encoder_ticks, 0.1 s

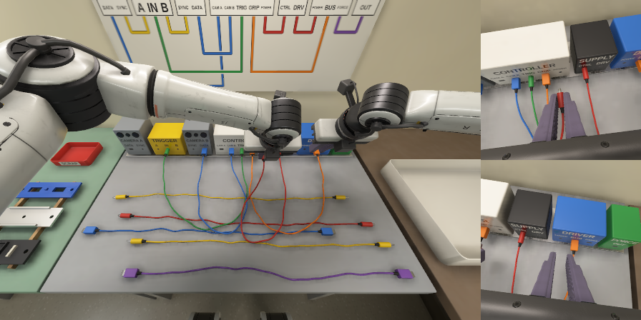R joints 104 53 -112 113 -114 63 -112, 548 -239 111, 50 0 -86, 0 -100 0, 20. L joints 99 -2 -108 85 -110 72 -86, 538 -74 92, 51 0 -86, 0 -100 0, 11. Torso joints 331. Base. Head 0 48. Camera 148 0 498, 67 0 -74, 0 -100 0
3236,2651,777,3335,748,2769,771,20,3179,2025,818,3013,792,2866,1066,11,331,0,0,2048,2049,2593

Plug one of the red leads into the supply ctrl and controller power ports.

3237,2656,776,3336,749,2770,767,20,3139,2003,795,2949,766,2827,1048,0,331,0,0,2048,2050,2593
